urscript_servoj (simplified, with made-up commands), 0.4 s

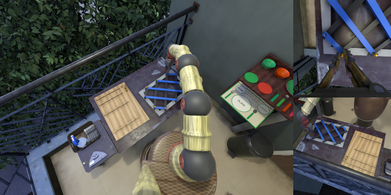R joints -5 69 17 42 0 51 -45, 818 69 689, 0 0 -100, -77 64 0, 14. Torso joints 213. Base. Camera 43 199 1682, 42 4 -91, 10 -99 0
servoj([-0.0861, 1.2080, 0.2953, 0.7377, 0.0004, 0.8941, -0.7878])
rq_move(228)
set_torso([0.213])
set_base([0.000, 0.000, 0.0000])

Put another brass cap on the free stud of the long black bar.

servoj([-0.0853, 1.2241, 0.2927, 0.7274, 0.0012, 0.8914, -0.7890])
rq_move(254)
set_base([0.000, 0.000, 0.0001])
